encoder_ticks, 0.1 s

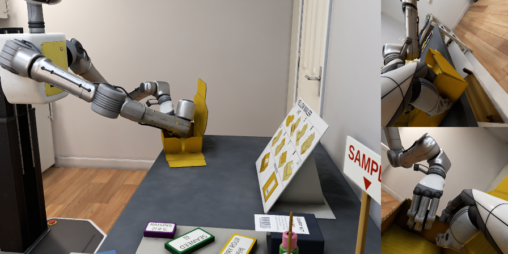R joints 66 22 -83 55 -17 47 77, 645 140 840, -7 55 -83, -10 83 55, 27, tips 15 26 134, 24 64 133, 6 74 135, -11 75 131. L joints 20 37 -25 119 56 -67 -43, 592 166 792, 38 -3 -92, -12 99 -9, 4, tips 17 -41 134, 25 -62 136, 7 -60 135, -12 -60 131. Torso joints 672. Base. Camera 891 -1530 1275, -12 96 -26, 99 12 -1
2797,2302,1107,2675,1855,2578,2925,27,15,26,134,24,64,133,6,74,135,-11,75,131,2277,2470,1759,3398,2688,1281,1555,4,17,-41,134,25,-62,136,7,-60,135,-12,-60,131,672,0,0,2048

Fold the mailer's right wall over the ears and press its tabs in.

2801,2375,1117,2779,1836,2523,2968,31,14,27,134,25,73,135,6,74,135,-11,76,131,2276,2471,1759,3399,2688,1280,1555,0,21,-81,112,21,-37,123,5,-48,128,-11,-55,129,672,0,0,2048
